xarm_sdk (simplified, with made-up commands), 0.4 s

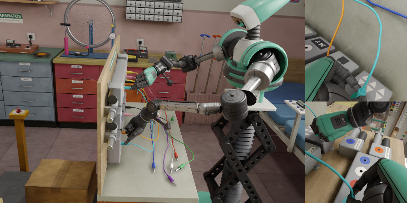R 576 78 1124, 89 1 -46, -1 100 -1, 0, tips 17 36 124, 17 55 125, 6 43 72, -10 40 64, -21 39 58. L 593 268 928, 67 36 -65, 2 86 50, 1, tips 18 -36 124, 17 -58 125, 6 -45 62, -10 -43 56, -22 -41 51. Base. Camera 562 1454 1590, -6 -93 -36, -100 4 6
right.set_servo_cartesian([575.6, 78.0, 1123.6, -179.3, 62.5, -178.8])
right.set_gripper_position(0)
right.move_thumb(16.6, 36.2, 123.8)
right.move_index(16.6, 54.9, 124.8)
right.move_middle(6.4, 43.4, 71.9)
right.move_ring(-9.6, 39.9, 63.8)
right.move_little(-21.1, 38.9, 57.8)
left.set_servo_cartesian([593.5, 268.1, 928.0, 142.4, 34.6, 154.7])
left.set_gripper_position(7)
left.move_thumb(18.0, -35.9, 123.6)
left.move_index(16.6, -58.1, 125.3)
left.move_middle(6.2, -45.2, 62.4)
left.move_ring(-10.2, -42.8, 56.0)
left.move_little(-21.8, -41.5, 51.1)
base.move(0.0, 0.0, 0.0)

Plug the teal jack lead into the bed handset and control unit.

right.set_servo_cartesian([597.7, 75.7, 1120.0, -179.0, 62.5, -178.7])
right.set_gripper_position(2)
right.move_thumb(15.4, 40.8, 122.6)
right.move_index(17.2, 50.8, 123.4)
right.move_middle(6.5, 43.4, 67.6)
right.move_ring(-9.6, 39.9, 60.9)
right.move_little(-20.6, 39.9, 54.6)
left.set_servo_cartesian([595.9, 269.2, 931.5, 142.0, 35.2, 154.6])
left.set_gripper_position(0)
left.move_thumb(19.7, -71.7, 104.6)
left.move_index(23.2, -22.4, 104.4)
left.move_middle(6.2, -45.2, 62.3)
left.move_ring(-10.7, -43.2, 56.3)
left.move_little(-21.0, -41.6, 51.3)
